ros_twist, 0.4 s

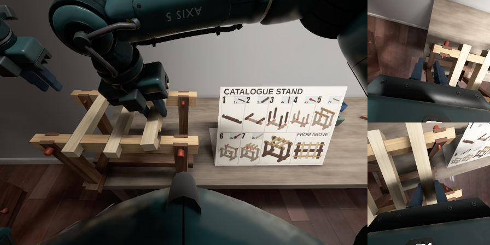R 365 66 1108, 24 -21 -95, -4 -98 21, 28. L 445 350 1127, 26 0 -97, 0 -100 0, 26. Base. Head 0 48. Camera 108 0 1357, 67 0 -74, 0 -100 0

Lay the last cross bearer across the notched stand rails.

right_twist: {linear: {x: 0.000, y: 0.001, z: -0.020}, angular: {x: 0.00, y: 0.00, z: 0.00}}
right_gripper: {position: 0.000}
left_twist: {linear: {x: 0.000, y: 0.000, z: 0.000}, angular: {x: 0.00, y: 0.00, z: 0.00}}
left_gripper: {position: 0.027}
cmd_vel: {linear: {x: 0.000, y: 0.000}, angular: {z: 0.000}}
head: {pan: 0.00, tilt: 0.00}
